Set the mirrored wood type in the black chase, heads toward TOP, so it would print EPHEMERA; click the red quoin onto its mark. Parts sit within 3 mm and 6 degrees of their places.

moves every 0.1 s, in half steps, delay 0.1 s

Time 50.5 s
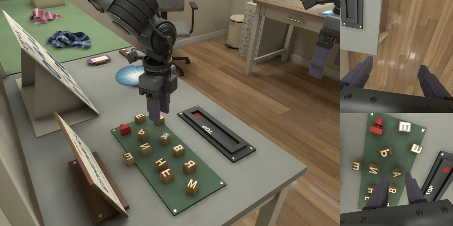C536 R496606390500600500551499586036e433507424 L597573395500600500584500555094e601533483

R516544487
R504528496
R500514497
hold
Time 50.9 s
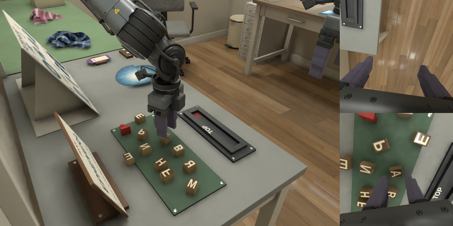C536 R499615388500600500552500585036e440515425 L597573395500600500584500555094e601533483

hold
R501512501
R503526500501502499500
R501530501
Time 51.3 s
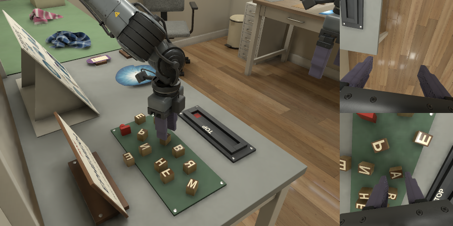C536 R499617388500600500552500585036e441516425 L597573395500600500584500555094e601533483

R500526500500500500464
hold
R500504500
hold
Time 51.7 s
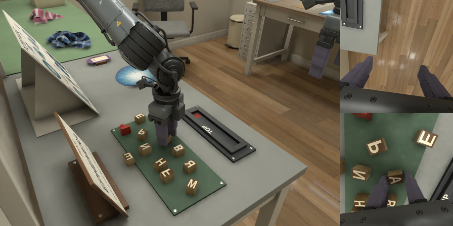C536 R499621388500600500553500585036e443518426 L597573395500600500584500555094e601533483

hold
hold
R500498500
R500488500
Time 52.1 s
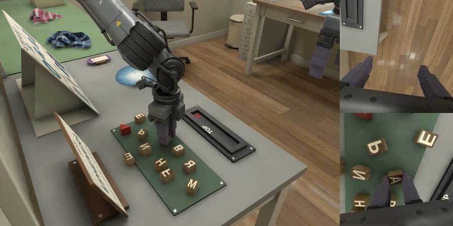C536 R499621388500600500553500585027e443518426 L597573395500600500584500555094e601533483

R501476499500498500500
R506460500500488500500
R514448500501474499500
R531454500504450499500
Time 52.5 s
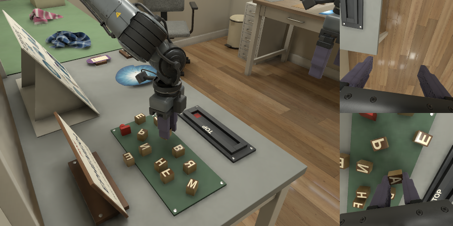C536 R500614388500600500547500588027e441516425 L597573395500600500584500555094e601533483

R547468501504428499500
R555484501506416500500
R552496501507412501500
R551500500506410500500
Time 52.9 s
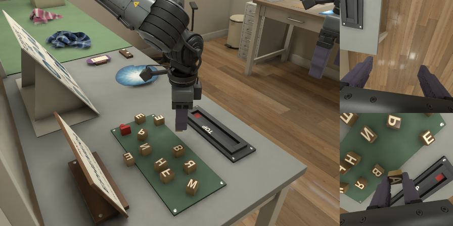C536 R510609388500600504493496600027e446516417 L597573395500600500584500555094e601533483

R548500500504410501500e549496445
R545500503504412504500e552484433
R542498497504412504500e555482436
R542498500504410504500e558484445
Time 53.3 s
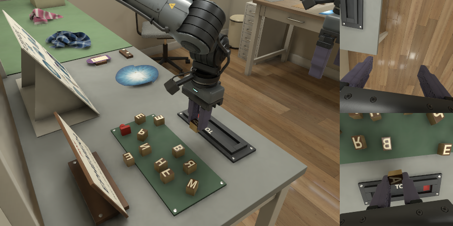C536 R521609388494600506431492572027e457515405 L597573395500600500584500555094e601533483

R542500500503410506500e562484449
R548500500503412506500e565486455
R549500498503412506500e566488462
R552502498500412506500e564494473
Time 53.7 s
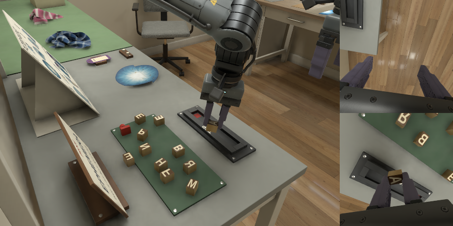C536 R531609388487599501402487512027e470512394 L597573395500600500584500555094e601534483

R551508497499418504500
R545518497499430504500
R535526499499446504500
R520526500499466501500
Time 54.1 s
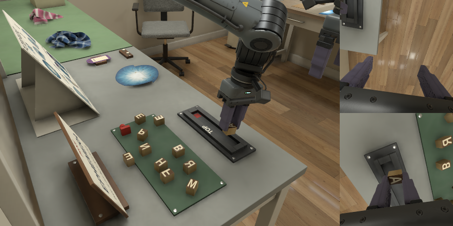C536 R541611387485599493412483456027e484512390 L597573395500600500584500555094e601534483

R507520499500484500500
R499512499
hold
R499500501499500499500
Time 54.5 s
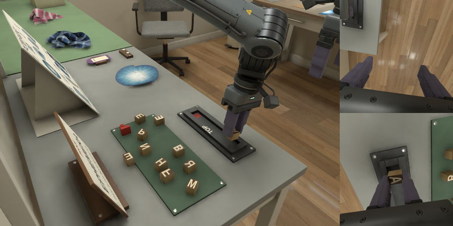C536 R543615387485598491418483446027e487513390 L597573395500600500584500555094e601534483

hold
R500500500500500500500
R501502499
R501506499
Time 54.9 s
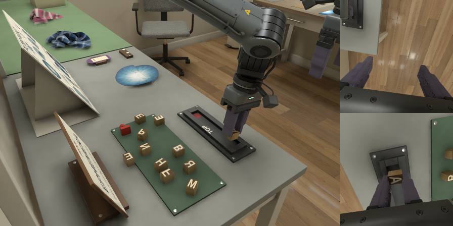C536 R543615387486598490418483446027e486513390 L597573395500600500584500555094e601534483

R501512499
R503514497
R503512497
R504508501
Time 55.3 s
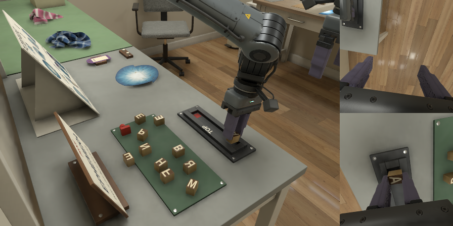C536 R543618387486598490418483446027e487514391 L597573395500600500584500555094e601534483

R507504504501500499500
R506506500507500490500
R501510496514500480500
R500512497514500480500
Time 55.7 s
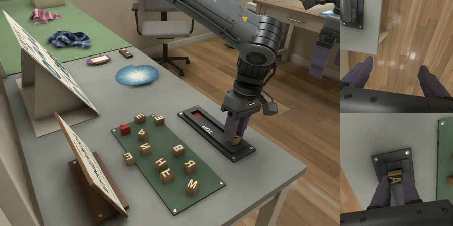C536 R544619386491599494417489445027e486514391 L597573395500600500584500555094e601534483

R499510499510500484500
hold
hold
hold
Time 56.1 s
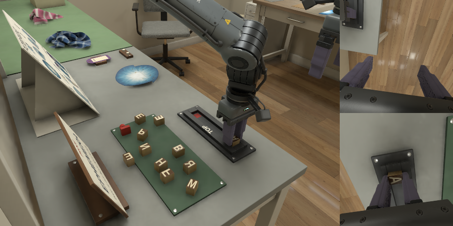C536 R544621386500600500417500445027e480512391 L597573395500600500584500555094e601534483

R499500499
hold
hold
R500500500500500500510
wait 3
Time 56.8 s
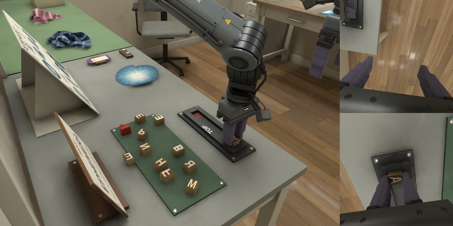C536 R544621386500600500416500445027e480512391 L597573395500600500584500555094e601534483

hold
hold
R500494500
R500484500
R494470494
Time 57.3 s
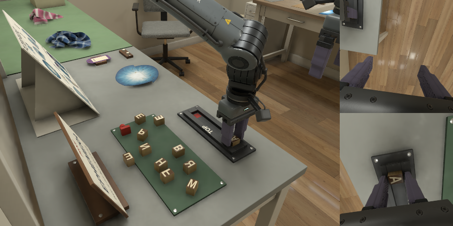C536 R544620386500600500416500445037e480512391 L597573395500600500584500555094e601534483

R483454486500498500500
R460454466
R432472444500496500500
R414490431
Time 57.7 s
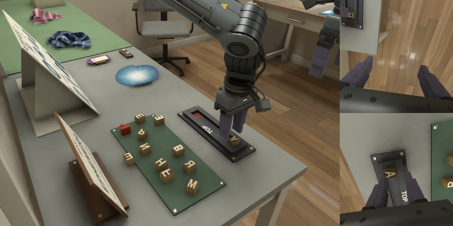C536 R539612382500600500417500444037e474507388 L597573395500600500584500555094e601534483

R409498427500496500500
R419502431500494500500
R432508444
R453514462500498500500
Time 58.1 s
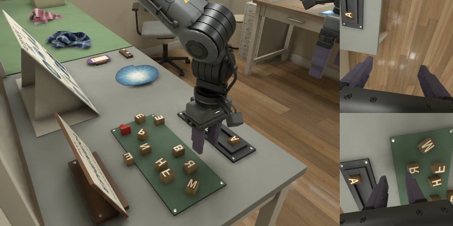C536 R521611367500600500419500441037e463500388 L597573395500600500584500555094e601534483

R476520482
R492518494
hold
hold
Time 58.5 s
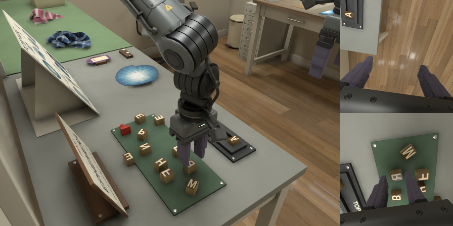C536 R514614361500600500420500440037e462499388 L597573395500600500584500555094e601534483

hold
R501516499
R504532499499502499500
R504534501
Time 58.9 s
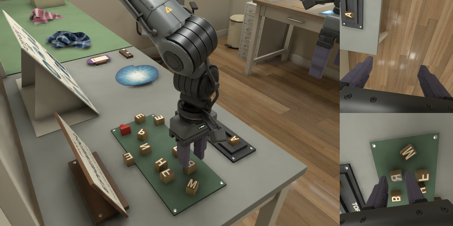C536 R514616361500600500420500440037e462500388 L597573395500600500584500555094e601534483

R500526500500500500463
R499514499
hold
R500500500
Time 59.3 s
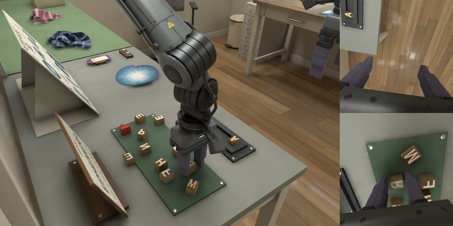C536 R514622361500600500419500441037e465503389 L597573395500600500584500555094e601534483

hold
hold
hold
R500490500
R501476501500502500500
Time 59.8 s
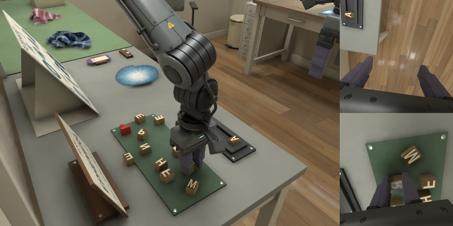C536 R514622361500600500419500441027e465503389 L597573395500600500584500555094e601534483

R503460503501514499500
R507450507501530499500
R516456518500554497500
R527468530501576496500
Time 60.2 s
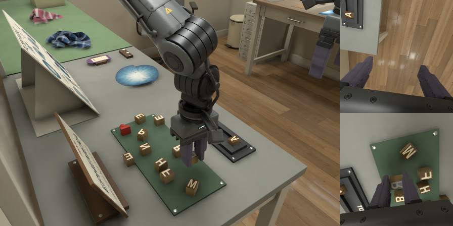C536 R515614362501600500413501451027e461500389 L597573395500600500584500555094e601534483

R530484535501588496500
R531494531501592496500
R528498531500592494500
R527500530499592493500
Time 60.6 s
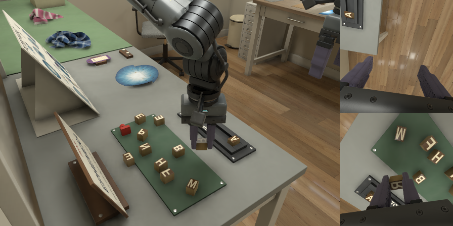C536 R521609369504600499401504512027e458502392 L597573395500600500584500555094e601534483

R526502528499592496500
R524500527497592497500
R526500525496592496500e507524516
R523500525497594497500e513526516
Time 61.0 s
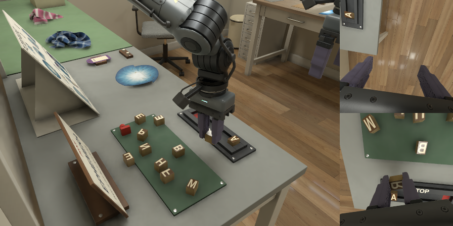C536 R527609375505600494433508574027e458507396 L597573395500600500584500555094e601534483

R524500527496594499500
R523500528494592500500
R523500531494592500500
R523502531496592501500
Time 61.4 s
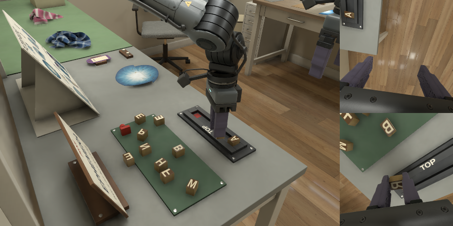C536 R532609381500599488497512599027e462514401 L597573395500600500584500555094e601533483

R526506534496592501500
R527508535496588501500
R521516530497576503500
R516524521497560503500
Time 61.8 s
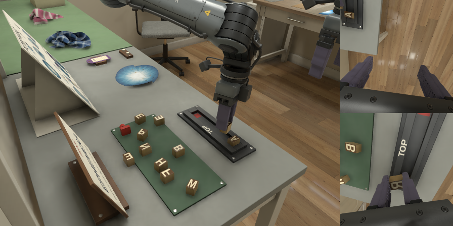C536 R538610389491599488561515578027e472525408 L597573395500600500584500555094e601533483

R509526514497538503500
R503520506499518501500
R500510500500506500500
R499504499
